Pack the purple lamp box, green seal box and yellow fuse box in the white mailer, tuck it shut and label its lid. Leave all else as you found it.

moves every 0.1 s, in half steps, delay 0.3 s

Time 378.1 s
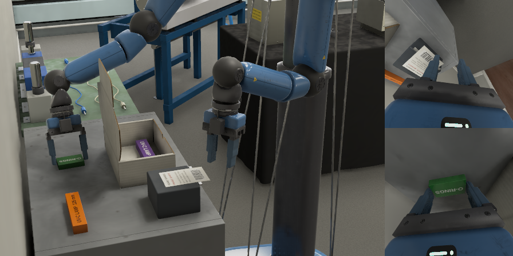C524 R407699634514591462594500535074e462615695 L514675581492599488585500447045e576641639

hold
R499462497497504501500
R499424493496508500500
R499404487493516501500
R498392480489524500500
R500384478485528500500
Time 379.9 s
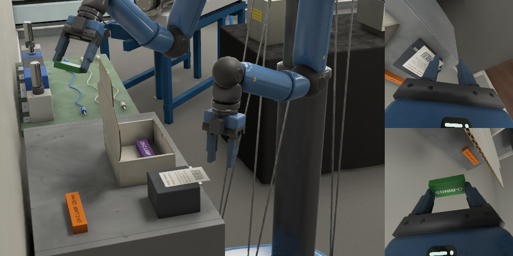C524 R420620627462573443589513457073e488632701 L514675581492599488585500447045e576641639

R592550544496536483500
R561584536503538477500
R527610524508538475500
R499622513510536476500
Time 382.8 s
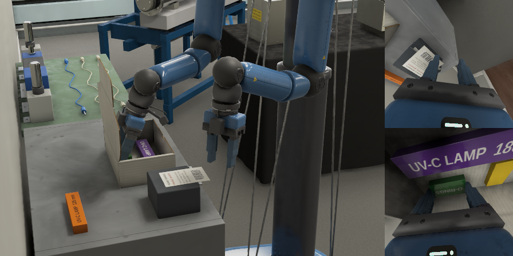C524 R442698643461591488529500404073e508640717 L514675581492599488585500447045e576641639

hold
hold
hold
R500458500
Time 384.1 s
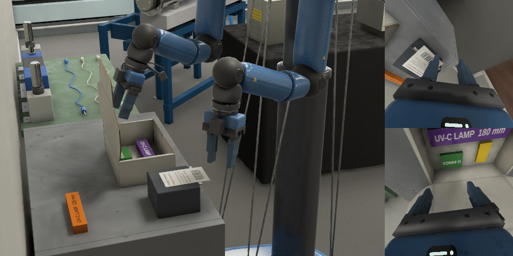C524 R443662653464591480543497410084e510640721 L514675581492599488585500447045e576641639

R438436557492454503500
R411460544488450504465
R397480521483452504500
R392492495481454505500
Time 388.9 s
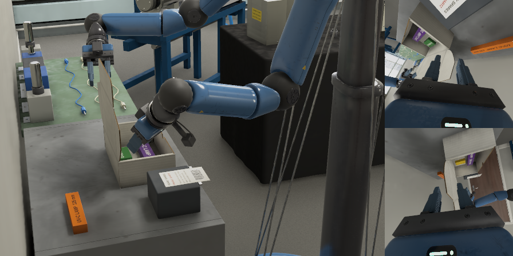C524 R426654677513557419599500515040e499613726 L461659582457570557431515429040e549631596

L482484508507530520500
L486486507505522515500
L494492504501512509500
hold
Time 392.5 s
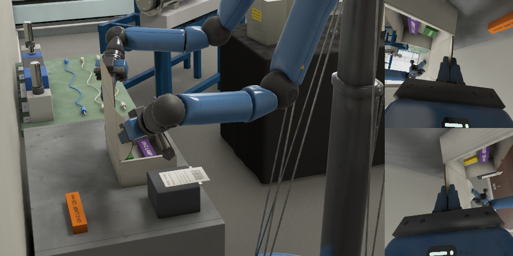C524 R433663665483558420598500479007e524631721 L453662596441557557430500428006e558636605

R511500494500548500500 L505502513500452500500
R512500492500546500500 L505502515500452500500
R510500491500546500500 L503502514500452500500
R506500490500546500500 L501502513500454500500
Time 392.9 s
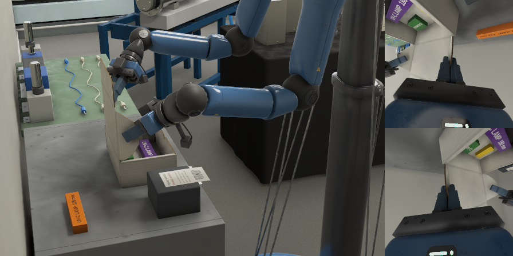C524 R435663664455558432584500445007e540637721 L454662598424557531462500408006e572640615

R505500487500544500500 L499502513500456500500
R505500487499542502500 L500502511500458500500
R508502490498540506500 L502504512500462506500
R512504492495538511500 L506506511499466513500
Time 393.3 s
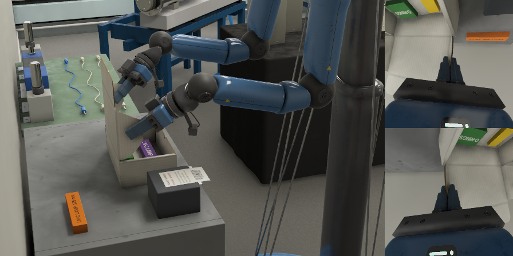C524 R437663662434558452559500419007e549639720 L455662601418557502498500400006e581641620

R517508496492530519500 L513510512496472520500
R519510501489522528500 L517512511495478528500
R522512505487514531500 L518514509493488532500
R519512506489506532500 L519514508492496531500
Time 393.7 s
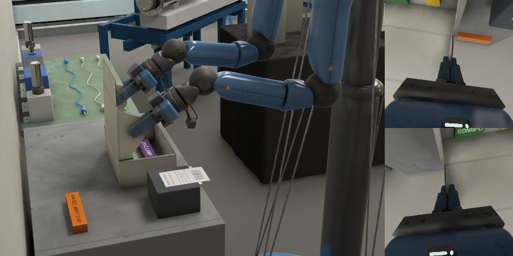C524 R439663660419552473532500405007e555640720 L456663603417550477527500404006e586641620

R516512504492500529500 L517514505493500527500
R514512503493500523500 L514514503494500521500
R512512503494500521500 L510512502494500519500
R509512504494500519500 L507510503494500519500
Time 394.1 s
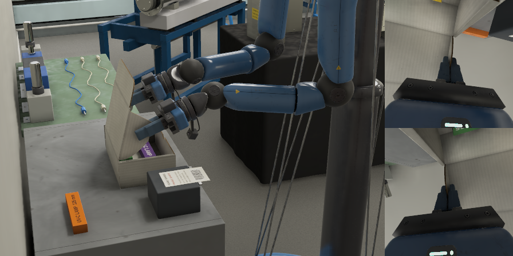C524 R443666661407529477524499403007e561641724 L460665605409528468534502406006e593640619

R509512504494500519500 L509510504495500517500
R509512504494502519500 L509510504495498517500
R509514506494502521500 L508512501494498521500
R507514503494500521500 L508514501493500523500
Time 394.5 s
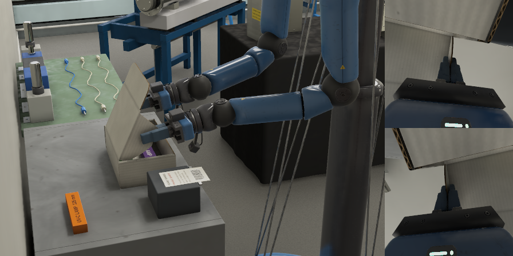C524 R446668662404513475525498403007e563641725 L463668606406512468533503406006e595640619

R506508502494500515500 L506508502496500516500
R502502501
hold
hold
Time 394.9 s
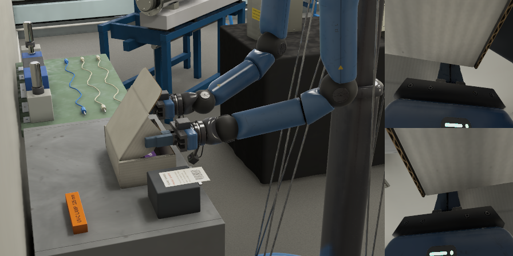C524 R448671662403496475525497403007e561641723 L465671607406495467533503406006e592640619

R500498500500500500515
hold
hold
hold
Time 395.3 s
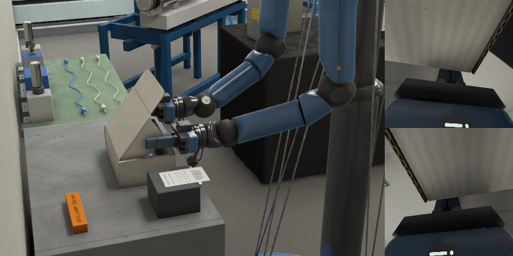C524 R448671662403496475525497403007e561641723 L465671607406495467533504406006e592640619

hold
hold
R516500504
R549502513
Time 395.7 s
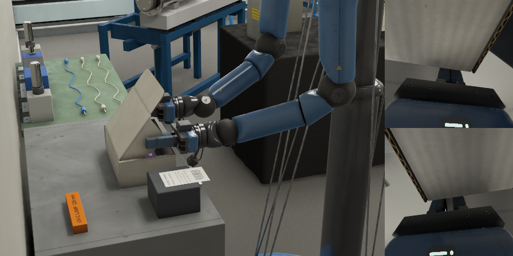C524 R448671662403496475525497403022e561641723 L465671607406495467533504406006e592640619

R572498519502500501500
R570482518507504503500 L502500501499500502500
R553462513516506504500
R536446506523508503500
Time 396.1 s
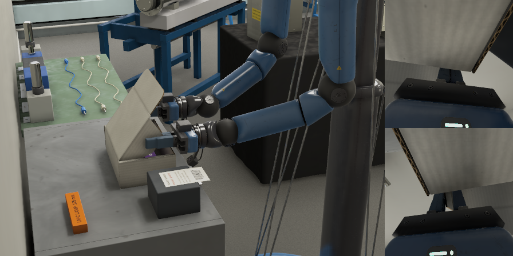C524 R455672664403496475525497403022e567641729 L465671607406495467533504406006e592640619

R526436500528508501500
R523432496530506499500
R521432496531504498538
R519432495532504496500
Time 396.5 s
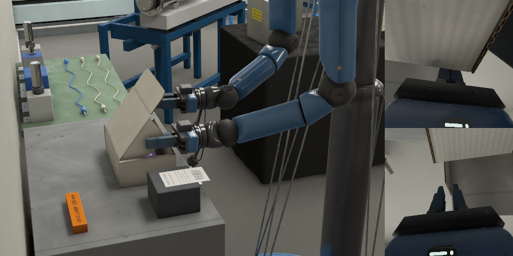C524 R466662666402497479520511403022e574640737 L465671607406495467533503406006e592640619

R518434492533504494500
R513438488535502493500
R506442485536500491500
R499446482537496489500
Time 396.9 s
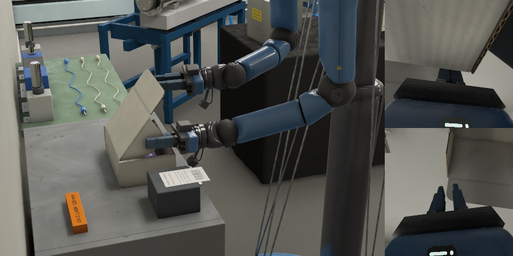C524 R471647665402505483518533407022e574639741 L465671607406495467533503406006e592640619

R489448478538494487500
R481452473539492484500
R474458468540490482500
R468464463542484482500
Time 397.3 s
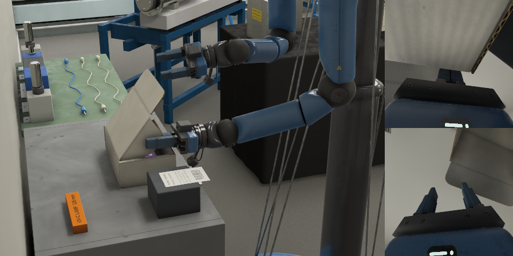C524 R472634662403517484523556420060e571640736 L465671607406495467533503406006e592640619

R465472460544478481500
R466484460545476479500
R471500460546474478500
R475514462544472477500
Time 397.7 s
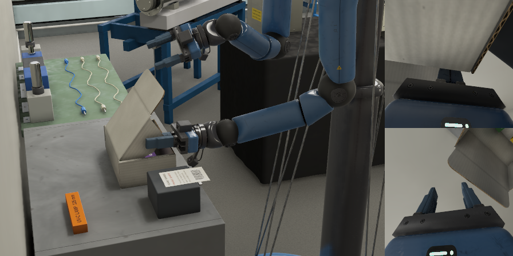C524 R466626654408535483538573444060e560640720 L465671607406495467533503406006e592640619

R479524466540470475500
R484532470538470475500
R489532474536470476500
R495528481531472478500
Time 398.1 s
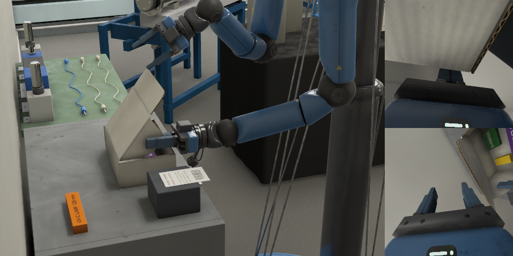C524 R459627645420557480560578480060e548637707 L465671607406495467533503406006e592640619

R497522486525478482500
R499516491516484487500
R500510494510490491500
hold
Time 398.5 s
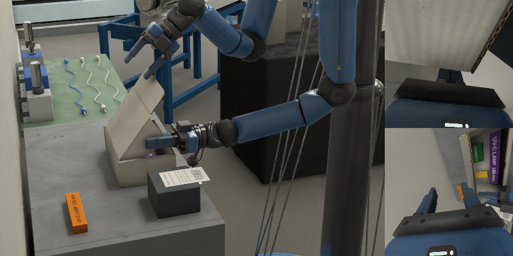C524 R457633640436575482573566514060e540633699 L465671607406495467533503406006e592640619

hold
hold
R512512503501500498500
R523524507502500494500
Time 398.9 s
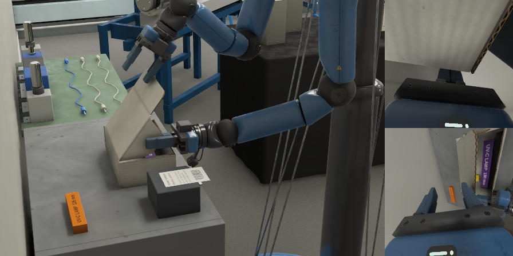C524 R457635639441579483576561523060e538632698 L465671607406495467533503406006e592640619

R525530508501500492500
R523534507502500490500
R517542505505500487500
R511546505505500487500
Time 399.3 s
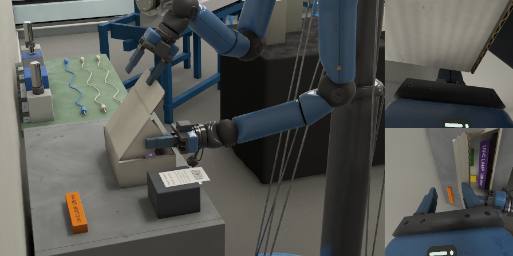C524 R460638640443581484577559523059e540633700 L465671607406494467533503406006e592640619

R504546502503500486500
R498546499503500486500
R492542499503500488500
R488542497503500488500 L498498499
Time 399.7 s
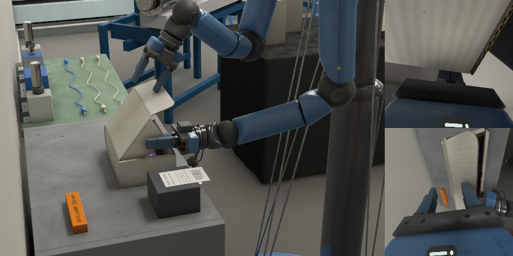C524 R464646641451586486582551525059e540633700 L465671607406494467533503406006e592640619

R483538495505500489500
R483532495504500491500
R496514500500500500500
R511494505497500507500
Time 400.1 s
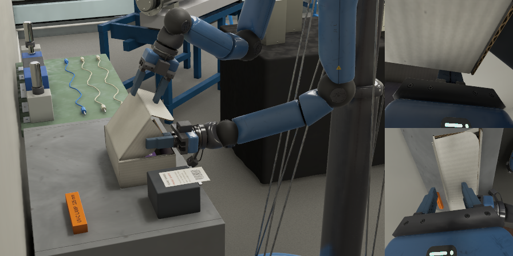C524 R462654640458590488586544526059e538633700 L465671607406494467533503406006e592640619

R515480506
R513476505
R507484503
hold
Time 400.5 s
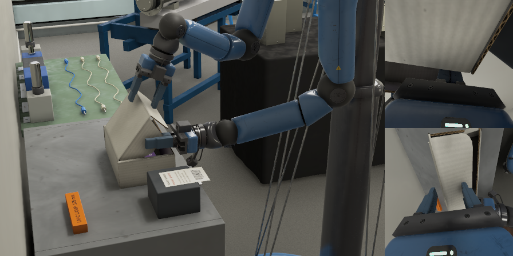C524 R462656640459590488587543526060e538633700 L464671607406494467533503406006e592640619

R498500499
hold
L499498502500500500516
R500500500499500502500 L502498501
